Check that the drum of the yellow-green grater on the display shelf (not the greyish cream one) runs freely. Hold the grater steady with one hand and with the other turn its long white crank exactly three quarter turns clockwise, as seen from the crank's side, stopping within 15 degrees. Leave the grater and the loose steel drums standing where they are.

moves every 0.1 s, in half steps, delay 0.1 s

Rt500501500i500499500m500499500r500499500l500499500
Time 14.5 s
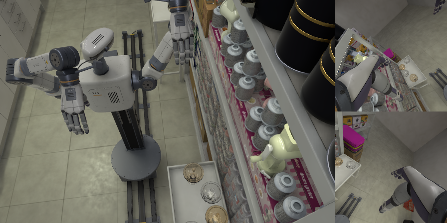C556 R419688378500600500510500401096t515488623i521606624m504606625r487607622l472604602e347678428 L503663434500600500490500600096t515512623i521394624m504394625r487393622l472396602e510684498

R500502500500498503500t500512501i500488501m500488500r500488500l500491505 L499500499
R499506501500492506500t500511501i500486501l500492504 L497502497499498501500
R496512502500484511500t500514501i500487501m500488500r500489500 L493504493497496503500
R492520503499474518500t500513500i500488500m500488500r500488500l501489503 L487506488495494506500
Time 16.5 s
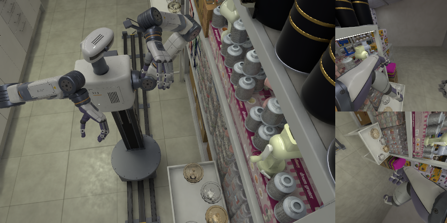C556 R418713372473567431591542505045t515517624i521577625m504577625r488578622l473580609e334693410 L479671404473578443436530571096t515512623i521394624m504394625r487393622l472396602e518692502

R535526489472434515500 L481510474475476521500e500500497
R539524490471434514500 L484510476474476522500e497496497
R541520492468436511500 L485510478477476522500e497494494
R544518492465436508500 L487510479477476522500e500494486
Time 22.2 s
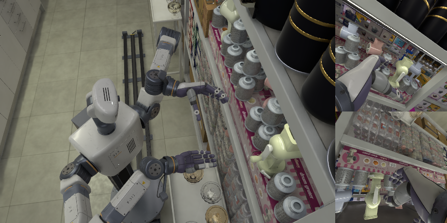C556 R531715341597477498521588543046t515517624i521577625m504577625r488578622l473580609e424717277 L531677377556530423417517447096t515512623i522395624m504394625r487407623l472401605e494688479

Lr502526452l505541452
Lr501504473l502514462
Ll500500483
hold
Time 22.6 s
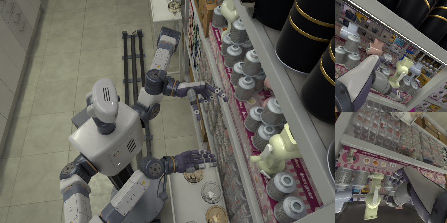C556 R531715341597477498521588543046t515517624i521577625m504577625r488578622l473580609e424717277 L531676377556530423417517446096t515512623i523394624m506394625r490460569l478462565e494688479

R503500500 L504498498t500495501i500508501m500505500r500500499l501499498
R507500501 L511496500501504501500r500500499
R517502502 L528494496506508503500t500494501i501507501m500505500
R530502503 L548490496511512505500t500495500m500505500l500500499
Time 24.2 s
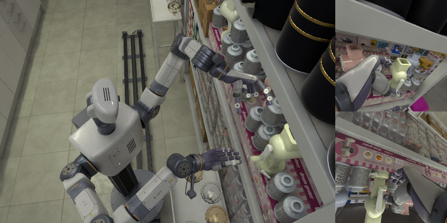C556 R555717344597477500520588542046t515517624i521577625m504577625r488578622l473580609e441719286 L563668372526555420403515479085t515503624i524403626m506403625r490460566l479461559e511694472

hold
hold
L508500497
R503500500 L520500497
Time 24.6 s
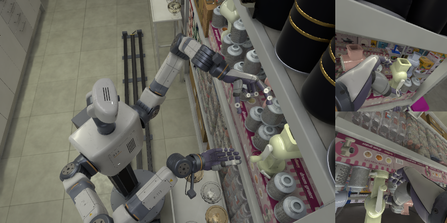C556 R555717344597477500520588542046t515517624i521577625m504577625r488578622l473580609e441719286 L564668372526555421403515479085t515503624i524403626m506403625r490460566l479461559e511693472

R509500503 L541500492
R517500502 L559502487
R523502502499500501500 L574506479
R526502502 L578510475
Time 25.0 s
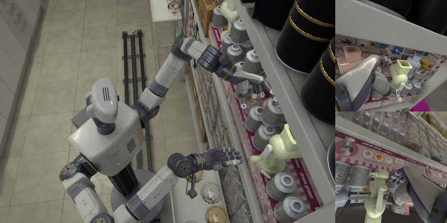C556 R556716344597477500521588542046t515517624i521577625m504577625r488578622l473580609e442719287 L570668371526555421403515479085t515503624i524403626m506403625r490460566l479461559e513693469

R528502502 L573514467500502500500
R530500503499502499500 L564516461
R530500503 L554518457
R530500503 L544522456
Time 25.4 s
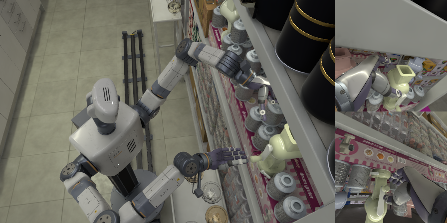C556 R561717345597478500520589542046t515517624i521577625m504577625r488578622l473580609e445719290 L584671365525555421403515480085t515503624i524403626m506403625r490460566l479461559e517693462

R528500502 L533524457
R527500503 L524524457
R521500504 L516522460e513502471
R517500502t500505500i500495500m500496500r500495500l500495500 L512520464t500495500i500504500m500505500e512504476
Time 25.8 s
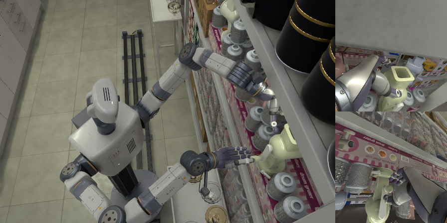C556 R567717345597477500521589541046t515517624i521577625m504577625r488578622l473580609e449720294 L591675356525555421403515480085t515503624i524403626m506403625r490460566l479461559e520693454

R511498502 L508516471
R507498501i500495500m500496500r500495500l500495500 L504512479t500495500m500505500
Rt500503500i500496500m500496500r500495500l500495500 L501508487t500495500i500503500m500505500
R500500500t500503500i500496500m500496500r500495500l500495500 Lt500495500i500503500m500505500
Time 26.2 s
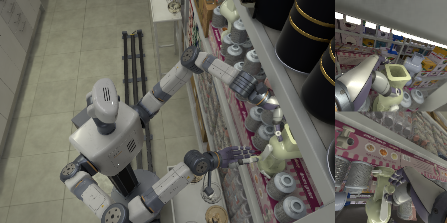C556 R570717346597477500521589541037t515521624i521572625m504573625r488573622l473575609e451721295 L593679350525555420403515480075t515498624i524407626m506408625r490460566l479461559e522693450

Ri500496500m500496500r500495500l500495500 Lt500495500i500503500m500505500
Rt500503500i500496500m500496500r500495500l500495500 Lt500495500i500503500m500505500
Rt500503500i500496500m500496500r500495500l500495500 Lt500495500i500503500m500505500
Rt500504500i500496500m500496500r500494500l500495500 Lt500496500i500503500m500505500
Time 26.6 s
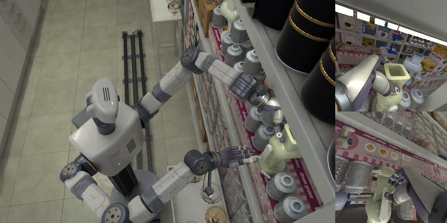C556 R570717346597477500521589541029t515524624i521567625m504568625r488567622l473569609e451721295 L593679350525555420403515480065t515492624i524411626m506414625r490460566l479461559e522693450

Ri500496500m500496500r500494500l500495500 Lt500501500i500504500m500505500
Rt500499500i500496500m500496500r500494500l500495500 Lt500501500m500505500
Ri500495500m500496500r500494500l500495500 Li500504500m501500500
Ri500501500m500496500r500494500l500495500 Li500504500m500499500
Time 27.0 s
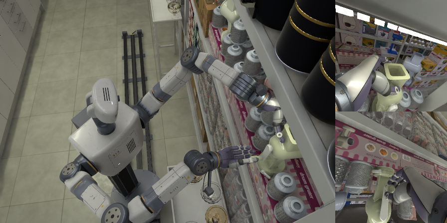C556 R570717345597477500521589541022t515526624i521563625m504563625r488560622l473563609e451721295 L593679350525555420403515480060t515492624i524415626m506419626r490460566l479461559e522693450

Ri500501500m500496500r500494500l500495500 Li500504500
Rm500496500r500495500l500495500 Li500504500
Rt500506499i500496499m500500499r500502500l500501500 Lt500495500i500501499m500503499r500500499
Rt500511498i500493499m500499499l500502500 Lt500487499i499505499m500507498r500500497l500499498
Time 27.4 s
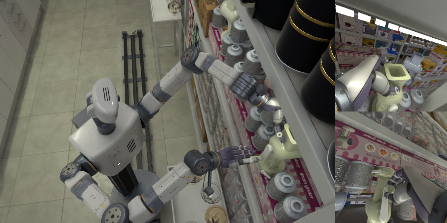C556 R570717346597477500521589541022t515524624i521563626m504560626r488553622l472556609e451721295 L593679350525555420403515480059t515492624i524418626m506418626r490460566l479461559e522693450

Lt501479498i499509499m500510498l501500497
R500500506507500501500t501512497i499493498m500496499 L500500500t501478497i499511499m500510498r500500497l501500497
R498500511514500502500t501514496i499492497 Lt501477497i499512499m500512498r500500497l501499498
R498498523527500503500m500496498e504506501 Lr500500497l500500498
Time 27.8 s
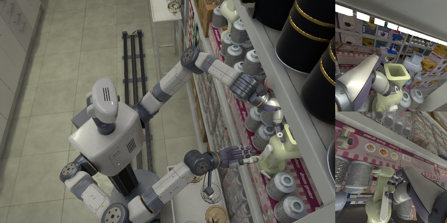C556 R570717346597478499521588542019t515527624i521561626m504561625r488556622l472558609e451721295 L593679350525555420403515480055t515489624i523419625m506420625r490460563l479461557e522693450

R497496533541500503500t501515496i500490497m500494498r500498500l500498500e509510503 Lr500500497l500500498
R496490543555500505500e513518504 Lr500500497l500500498
R495484550567500508500e514522505
R495474553575500507500 Lr500499497l500499498
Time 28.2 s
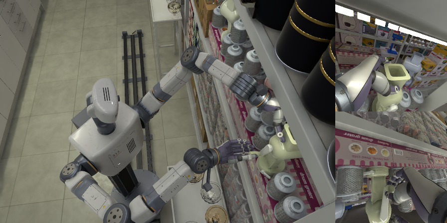C556 R569716351598481494519576563018t515527624i521561625m503560625r487555622l472557609e453723296 L593679350525555420403515480055t515490624i523420625m506421625r490460560l479460554e522693450

R495466553581500507500
R495456550584500507500
R496450543585500509500t501516496i499490497m501495498 Lr500499499l500499499
R497446535584500507500t502519495i499489496m501494498e517520514
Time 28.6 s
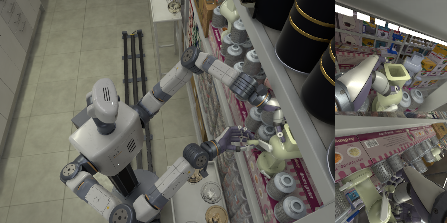C556 R568710361599492487515535592018t515527624i522561625m503560625r488554622l472556609e457728298 L593679350525555420403515480055t515490624i523420625m506421625r490459557l478459552e522693450

R497442527584500507500t502521494i499488496e509500511
R498436520585500509500i499487496e506492511 Lr499499499
R499434510585500509500m500493497e510502512
R500434503585500509500e516516515
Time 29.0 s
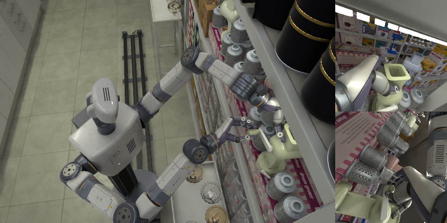C556 R568700366599506486515481597017t516528624i522561626m504560625r488554622l472556609e459729300 L593679350525555420403515480055t515490624i523420625m506421625r490458556l478459551e522693450

R501436493585500509500e519524518
R502438483585500509500e519528518
R505440474587502510500e518526519
R506444464587502510500e515522517
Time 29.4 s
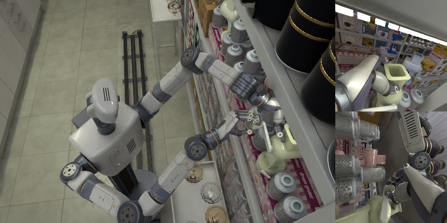C556 R568688366598518493517433572017t516527624i522560626m503559625r488554622l472556609e462733303 L593679350525555420403515480055t515490624i523420625m506421625r490458556l478458551e522693450

R506450459585502509500e512516514
R505456450587502507500e507508507
R507464446585500509500e503502503
R507472440585500509500e497494497
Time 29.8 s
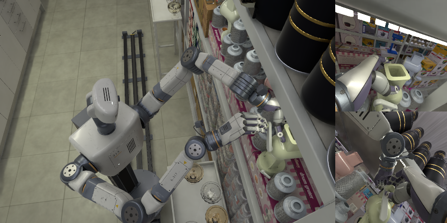C556 R569678358597525505523406525017t516527624i522560626m503559625r488554622l472556609e464735305 L593679350525555420403515480055t515490624i523419625m506420625r490458556l478458551e522693450

R506478435585502509500t502523493m501496499e493488493
R506486432585502509500e488480489
R506498435585500509500e484478485
R508508436585500509500e480474481
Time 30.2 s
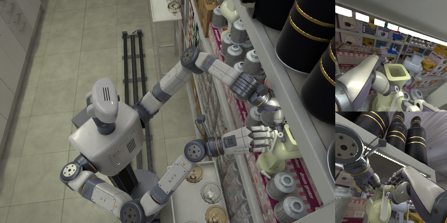C556 R570674347595524519529409471017t515527624i522559626m504559625r488554622l472556609e463734304 L593679350525555421403515479055t516490625i523420625m506421625r490458556l478458551e522693450

R506518438585500509500e480474481
R507526440584502510500e478472482
R505534445584500510500e484480485
R505542450584500510500t503521493i498486494m500493497e494504489 Lt499476497i500511499r500499500
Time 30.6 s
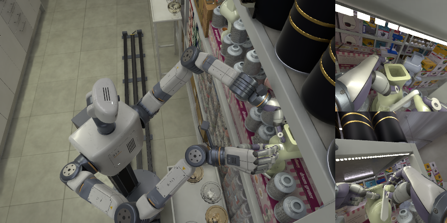C556 R571676335594515530533440427017t515528624i522560626m504560626r488554622l472556609e459729301 L593679350525555420403515479055t516490625i523420625m506421625r490458556l478458551e522693450

R506550456587500510500e498516490
R503554465584500510500e504524493
R502554474577500509500e505528494
R501552484570500508500e504528496
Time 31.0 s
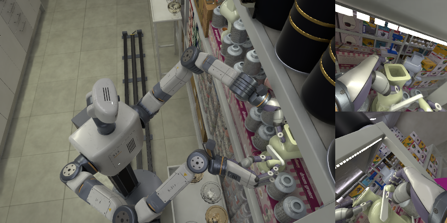C556 R572685327594502535535491407017t515528624i521561626m503560626r488554622l472556609e458731298 L593679350525555420403515479055t515490625i524420625m506421625r490457556l478458551e522693450

R501544490560500507500e503524497
R500534497547500506500e500516497
R500528500537500504500e500510497
R499518501524500503500
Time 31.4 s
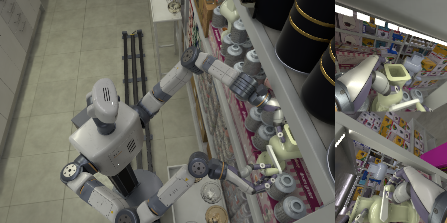C556 R572693324594492533534531411017t515528624i521561626m503559626r488554622l472556609e459736298 L593679350525555420403515480055t515490625i524420625m506421625r490457556l478458551e522693450

R500512500516498501500
R500506500508498500500
hold
hold
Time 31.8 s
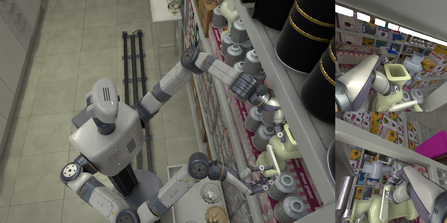C556 R572696324594489532534542416017t515528624i521561626m503560626r488554622l472556609e459737298 L593679350525555420403515480055t515490625i524420625m506421625r490457556l478458551e522693450

hold
R499500501t501510498i500493498m501497499
R497500500t499500500i500499500m500499500 Lt499482498i500508499m500508498
R496500502t500498500i500502500m500502500r500502500l500502500 Lt500494500i500503500m500503500
R494498500t500496500i499504500m500504500r500505500l500505500 Lt500501500i500499500m500499500
R494498500t500491499i500511499m500513499r500517500l499514500 Lt500503500i500497500m500497500
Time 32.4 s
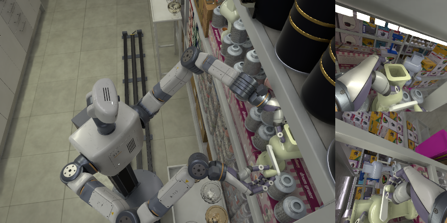C556 R572696324594489532534543416021t515526624i521563626m503561626r488555622l472557609e459737297 L593679350525555420403515480056t516491625i524420626m506421625r490457556l478458551e522693450

R490500499t500480500i500524499m501521499r500527500l501523501 Lt500504500i500495500m500495500
R484502496t500475500i500528499m501525500r500532500l500530499 Lt499514500i500484500m500483500r500501502l500501501
R477502495t500483500i500519500m500520500l499521498 Lt499512500i500486500m500485500r500502506l501502505
R469500495m500512500r500512499l501510498 L497494509500498500500t500506499r500501504l500501504
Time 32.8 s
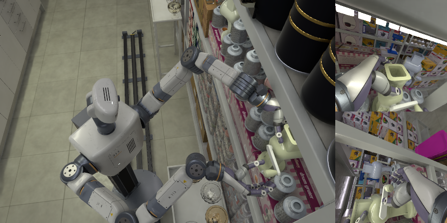C556 R570696324594489532534543416068t515504625i521590625m504586626r487586623l472587610e459738296 L593679350525555420403515480078t515501625i524408626m507409626r490458557l478459552e522693450

R459498497l501506498 L495488520i500498500l500501503
R447498495l501503499 L488480536499496499500r500500502l500500502
R443498496l500502499e469502466 L482476543
R440500493 L472470550r500500502l501500502
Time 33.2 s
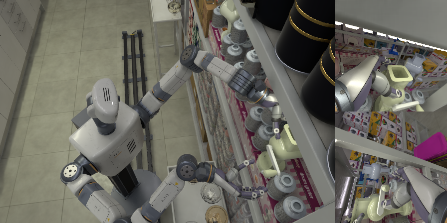C556 R561696323594489532534543416078t515500624i521593626m504593625r487593622l472594607e455740291 L592677354527555421404515478085t515503624i524403626m507403625r490459562l478460556e521693452

R442500492 L461470551500498500500r500500502
R445500492 L446472551r500500502l500500502
R446500493 L432476549t500499500r500500502l500500502
R450500495 L418482544
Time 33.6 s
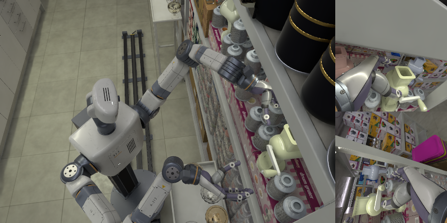C556 R550696321594489532534543416078t515500624i521593626m504593625r487593622l473592608e449741285 L584671364528554421404515476085t515503624i524403626m507403625r490459564l478460558e518693460

R455498496e484510485 L408488537r500501501
R465500497e493518490 L399494529r500501501
R473500497e498518496 L396500523
R484500496e500514497 L396506520
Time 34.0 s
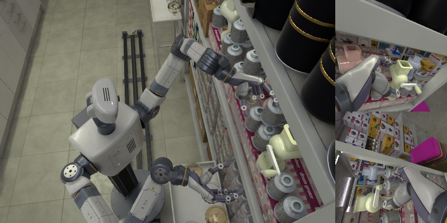C556 R542696321594489532534543416078t515500624i521593626m504593625r487593622l473592608e445743282 L566669371528554421404516476084t515502624i524403626m506403625r490460566l478461560e512693470

R489500498 L406510519
L428506515
L454504509
L477502504
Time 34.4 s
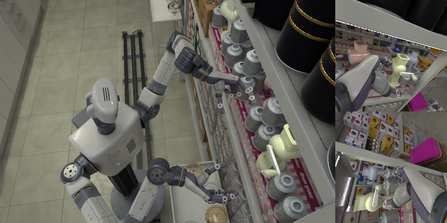C556 R540696320594489532534543416078t515500624i521593626m504593625r487593622l473592608e445745281 L549670374528554421404516476084t515502624i524403626m506403625r490460566l478461560e506693476

hold
hold
hold
hold
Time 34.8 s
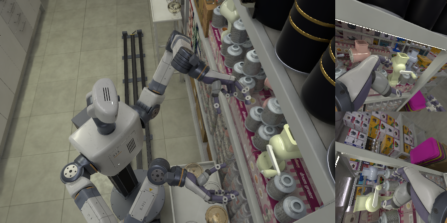C556 R540696320594489532534543416078t515500624i521593626m504593625r487593622l473592608e445745281 L547671374528554421404515477084t515502624i524403626m506403625r490460566l478461560e505693477

hold
hold
hold
hold
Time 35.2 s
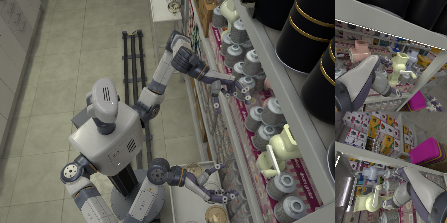C556 R540696320594489532534543416078t515500624i521593626m504593625r487593622l473592608e445745281 L547670375528554421404515477084t515502624i524403626m506403625r490460566l478461560e505693477

hold
hold
L500500500
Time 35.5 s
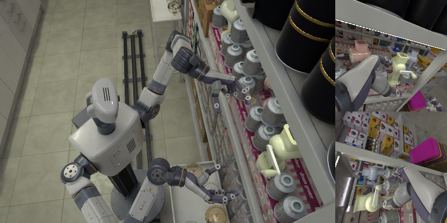C556 R540696320594489532534543416078t515500624i521593626m504593625r487593622l473592608e445745281 L547670374528554421404515477084t515502624i524403626m507403625r490460566l478461560e505693477

done
